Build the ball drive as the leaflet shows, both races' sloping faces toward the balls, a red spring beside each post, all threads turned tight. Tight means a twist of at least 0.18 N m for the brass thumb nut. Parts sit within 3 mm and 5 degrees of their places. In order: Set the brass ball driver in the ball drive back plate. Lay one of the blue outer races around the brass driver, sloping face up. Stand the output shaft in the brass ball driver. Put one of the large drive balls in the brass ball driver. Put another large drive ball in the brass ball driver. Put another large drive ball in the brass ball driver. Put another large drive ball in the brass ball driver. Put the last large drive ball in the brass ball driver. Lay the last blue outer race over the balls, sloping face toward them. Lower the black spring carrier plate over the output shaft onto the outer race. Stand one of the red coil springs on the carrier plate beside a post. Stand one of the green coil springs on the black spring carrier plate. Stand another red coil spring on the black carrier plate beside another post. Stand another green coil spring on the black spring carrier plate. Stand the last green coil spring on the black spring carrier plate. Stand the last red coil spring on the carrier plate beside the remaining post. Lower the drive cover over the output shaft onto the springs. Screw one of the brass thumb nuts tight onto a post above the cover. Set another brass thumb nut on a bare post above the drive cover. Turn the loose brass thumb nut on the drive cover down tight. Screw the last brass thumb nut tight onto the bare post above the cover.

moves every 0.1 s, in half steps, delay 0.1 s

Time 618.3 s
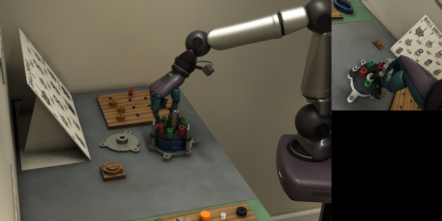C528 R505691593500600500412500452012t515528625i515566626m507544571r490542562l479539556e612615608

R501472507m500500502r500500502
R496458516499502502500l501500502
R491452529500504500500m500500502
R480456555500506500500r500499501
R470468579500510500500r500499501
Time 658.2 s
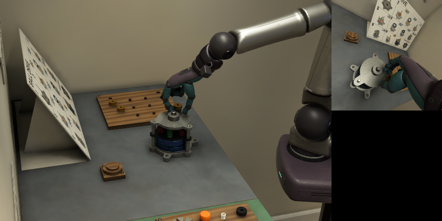C528 R517684596499600500403499523029t517528624i524568625m507575627r490540566l479539560e629615621

R518502573m498488498
R473504565t499499500i498497500m498480496
R443504536i495485499m499483496
R430502491i497486498m500497499
R436498458t500499500i499496499m500503501
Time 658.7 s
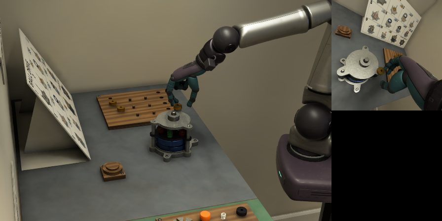C528 R517685607500600500403500523028t515526624i524571626m506566624r490540566l479539560e629615621

R454498437i500501500
R485498434t505505500
R532500438t513512500
R564500473t511518499
R578500516t503505499
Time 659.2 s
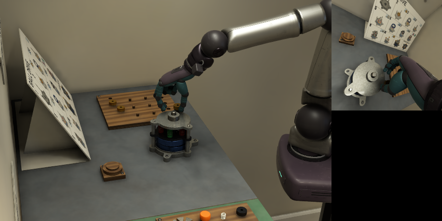C528 R510685596500600500403500523032t514521625i523568625m506568625r490540566l479539560e623614611

R565498548t499500500e553514593
R551500567e546516576
R518502573m498488497e525508529
R472504567m498480496e486494466
R442504537t499499500i495485498m499482495
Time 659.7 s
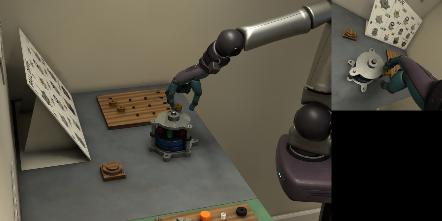C528 R520684602498600500402498522040t516526624i528582626m507580627r490540566l479539560e632616627

R429500492i497486498m500497499
R437498456i499497500m500503501
R454498437i500501501
R487498434t505505500
R532498438t513512500
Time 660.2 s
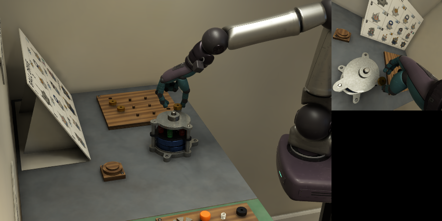C528 R510685603500600501403500523038t504515624i523567625m506568625r490540566l479539560e623614612

R565500471t512518499
R576500515t503506499
R564498550t499500500
R550500569
R519502576m498488498
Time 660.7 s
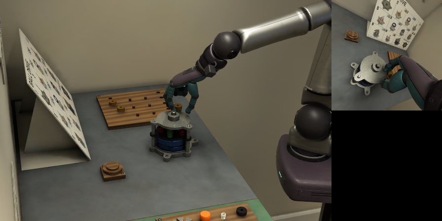C528 R518684597499600500402499522032t517527624i523568626m508579627r490540566l479539560e629615622

R474502567m498480496
R442504546t499499500i494491498m498478495
R430500500i495486497m499491497
R437498456i499496499m500501500
R452498436i500500501m501505501
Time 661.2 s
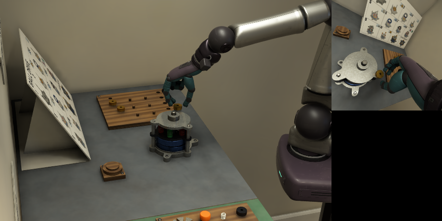C528 R514685606500600500403500523026t515525624i523568625m506564623r490540566l479539560e626614618

R487498434t506504500i501502501m501505502
R533498436t515510500
R564498464t519517501
R575500512t507508500
R564498550t500501500
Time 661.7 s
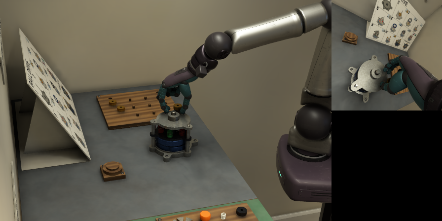C528 R513685595500600500403500523029t516525624i524569625m507569625r490540566l479539560e625614616

R548498568t497498500
R517502579m497490497e527506526
R472504576m493481496e488492462
R441504553m495475494
R430502522i493498500m498477494
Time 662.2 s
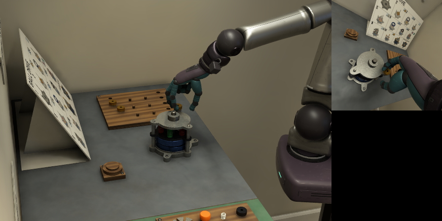C528 R519684601499600499402499519036t515525624i530570626m507582628r490540566l479539560e631616626

R455498474m500497499
R500498462m501505502
R524498472
R525498482t508504500
R514498494t505504500m500502501
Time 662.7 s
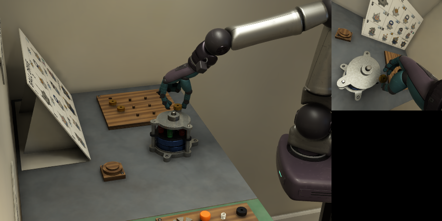C528 R513685602500600500403500523031t512522624i523568626m506567625r490540566l479539560e626614617

Rt501501500
Rt499500500
hold
hold
Rt500505500i501494500m500495500
Rt500505500
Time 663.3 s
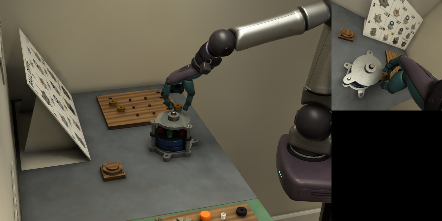C528 R515685601500600500403500523027t515526624i523567626m506568626r490540566l479539560e627614619

Rt500505500i500494500m500495500
Rt500504500i500493500m500500499
Rt500507498i499495498m500496498
Rt502521493i498489496m500489495r500500497l500500498
Rt503526489i497487494m499486494
Rt502525490m499487495r500500497l501500497
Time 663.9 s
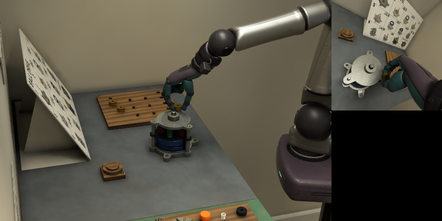C528 R515685601500600500403500523018t515530624i524562626m506565625r490540566l479539559e627614619

R501498503500506500500i498486495m499486495r500500497l501500497
R503498504500518500500t501526490r500500497
R503498504500528500500t501529487i497484494m500484493r500500497l500500498
R503498504500534500500t502533485i497483493m500482492r500500497l500500498
R503498504500536500500t503534484i496482493m500481491l500500498
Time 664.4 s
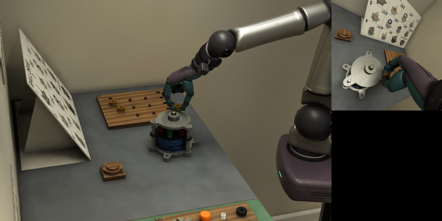C528 R515685601500600500405500530016t516532624i524561625m506564625r490540561l479539555e626614618

R503498506500538500500r500501497l500501498
R503498506500540500500i496484493l500501498
R505498507500540500500
R505498507500540500500
R505498507500540500500t509534484m497479490r499501499l500501499
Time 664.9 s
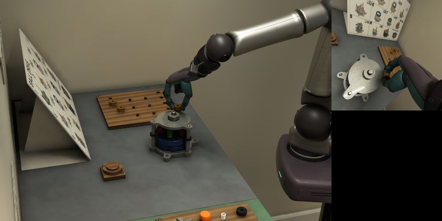C528 R514685600499600500415499553016t512532623i523560625m508565625r490541557l479540552e623614613

R507498508500536500500
R507498508500528500500
R504498502500496500500t512534484i497485494r500501499
hold
hold
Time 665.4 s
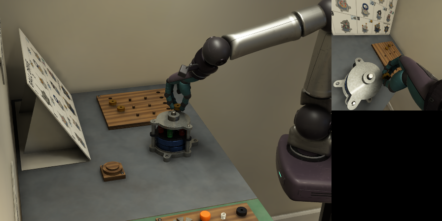C528 R514685600499600500425499566014t511533623i524559625m503565625r490542556l478541551e621614609

hold
hold
Rt508527489i497487495m502482492r500501500
Rt503511497i499495499m501493498r500501500
Rt500499500i500501500m500501500r500499500
R503498504t500497500i500503500m500503500r500499500
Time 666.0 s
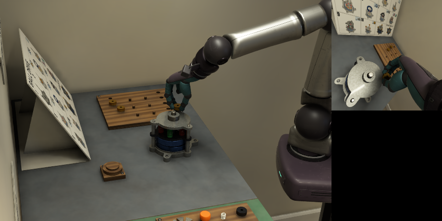C528 R514685600499600500422499563016t512532623i524560625m503565626r490543556l478541551e621614609

Rt500496500i500505500m499505500
Rt501490500i500511500m501509499r500499502l501498502
Rt502491501i500511500m503507500r500499506l501498506
Rt502494501i500508500m503501500r500499505
Ri500502500m503498500l500499503
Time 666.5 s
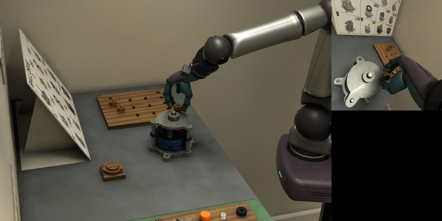C528 R515685600499600500423499564034t513523624i524570625m503574625r490541558l479540553e621614609

R501488503t501500500r500500502l500500502
R501476503r500500502l500500502
R496460507500498500500i500499500
R490450511500494500500r500500502l500500502
R474446525500486500500r500500502
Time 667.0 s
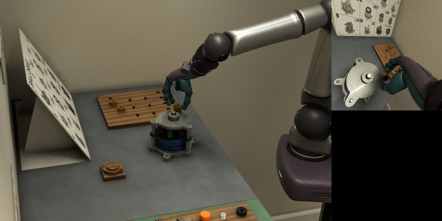C528 R514681601499600500422499563036t515522624i524572625m506572625r490541563l479539558e622614610

R455450539500476500500
R436470552500466500500r500500502
R424494564500460500500
R416516569499458502500
R412530573499456502500
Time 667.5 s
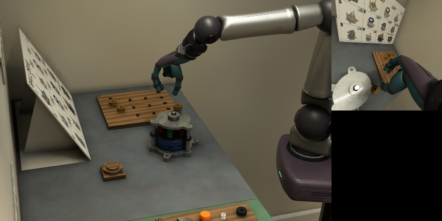C528 R505675608500600500413500550035t515522624i524572625m506572625r490541566l478539559e618614606

R410538577501454503500
R410542577501454503500
R412544578501454503500
R412546578499454502500
R413550576499454502500
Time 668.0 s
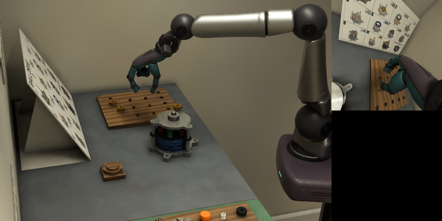C528 R487682622500600500402500520035t515522624i524572625m506572625r490541566l478539559e600617599

R416556574499456502500
R433560560499464502500
R451562542499474502500
R471556525499484502500
R486546513
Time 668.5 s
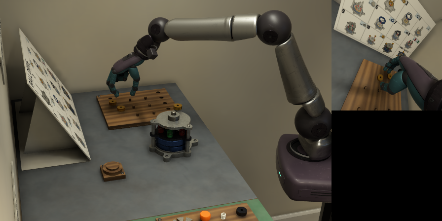C528 R472693635501600500400501493035t515522624i524572625m506572625r490541566l478539559e579625608

R496530507
hold
R502506501
hold
hold
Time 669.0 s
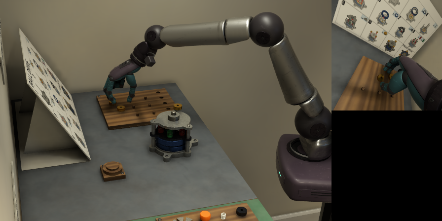C528 R470699636500600500401500490035t515522624i524572625m506572625r490541566l478539559e576627610

hold
R502512501t500499500i500501500m500501500
R500524500
R500532500
R501530498500498500500
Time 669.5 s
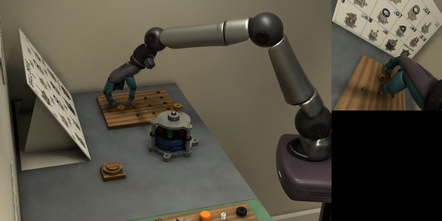C528 R469701636500600500401500490037t515521624i524573625m506573625r490541566l478539559e576627610

R501524498
R501520498
hold
hold
hold
